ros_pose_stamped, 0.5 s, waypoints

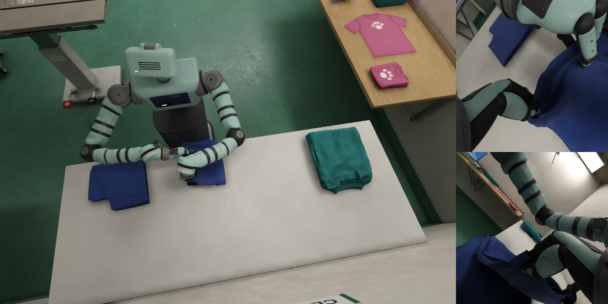R 402 46 132, 0 45 -89, 3 89 45, 1, tips 12 27 104, 18 40 105, 3 41 107. L 524 56 130, 0 47 -88, -6 88 47, 0, tips 14 -38 103, 19 -50 105, 5 -48 104. Base. Camera 828 179 1147, -37 6 -93, 17 99 0
right_pose: {position: {x: 0.4020, y: 0.0457, z: 0.1317}, orientation: {x: -0.014, y: -0.972, z: -0.233, w: 0.004}}
right_gripper: {position: 0.0015}
right_thumb: {thumb_x: 0.0122, thumb_y: 0.0266, thumb_z: 0.1040}
right_index: {index_x: 0.0182, index_y: 0.0402, index_z: 0.1049}
right_middle: {middle_x: 0.0027, middle_y: 0.0411, middle_z: 0.1070}
left_pose: {position: {x: 0.5243, y: 0.0558, z: 0.1302}, orientation: {x: -0.030, y: 0.969, z: 0.245, w: 0.006}}
left_gripper: {position: 0.0000}
left_thumb: {thumb_x: 0.0141, thumb_y: -0.0383, thumb_z: 0.1033}
left_index: {index_x: 0.0187, index_y: -0.0498, index_z: 0.1049}
left_middle: {middle_x: 0.0049, middle_y: -0.0477, middle_z: 0.1038}
base: {forward: 0.0000, left: 0.0000, turn_left: 0.000}

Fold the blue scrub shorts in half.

right_pose: {position: {x: 0.4026, y: 0.0168, z: 0.1087}, orientation: {x: -0.014, y: -0.969, z: -0.247, w: 0.005}}
right_gripper: {position: 0.0000}
right_thumb: {thumb_x: 0.0184, thumb_y: 0.0668, thumb_z: 0.0811}
right_index: {index_x: 0.0127, index_y: 0.0130, index_z: 0.0868}
right_middle: {middle_x: 0.0055, middle_y: 0.0249, middle_z: 0.0957}
left_pose: {position: {x: 0.5257, y: 0.0267, z: 0.1083}, orientation: {x: -0.034, y: 0.963, z: 0.266, w: 0.008}}
left_thumb: {thumb_x: 0.0191, thumb_y: -0.0718, thumb_z: 0.0797}
left_index: {index_x: 0.0167, index_y: -0.0259, index_z: 0.0930}
left_middle: {middle_x: 0.0044, middle_y: -0.0380, middle_z: 0.0988}
base: {forward: 0.0000, left: -0.0001, turn_left: 0.000}
